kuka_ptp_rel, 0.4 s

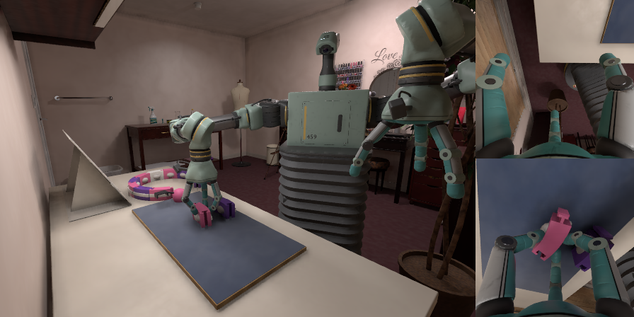R joints 73 59 -71 110 -137 119 44, 455 -324 57, 0 0 -100, -82 58 0, 28, tips 0 -27 146, 16 12 144, -16 12 144. L joints 111 27 -97 82 -111 117 -74, 547 144 232, 0 0 -100, 0 -100 0, 142, tips 0 82 147, 71 -41 147, -71 -41 147. Torso joints 255. Base. Camera 1026 6 356, -91 -35 -22, -35 94 -2

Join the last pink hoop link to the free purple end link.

R: PTP_REL {A1 6.89, A2 3.74, A3 0.58, A4 3.45, A5 2.10, A6 7.30, A7 -0.28}
R: GRIP(13.3)
R: SET_index({index_x 2.4, index_y -1.1, index_z 0.4})
R: SET_middle({middle_x -1.1, middle_y -0.6, middle_z 0.0})
L: PTP_REL {A1 0.02, A2 0.01, A3 0.02, A4 0.09, A5 -0.01, A6 0.01, A7 0.07}
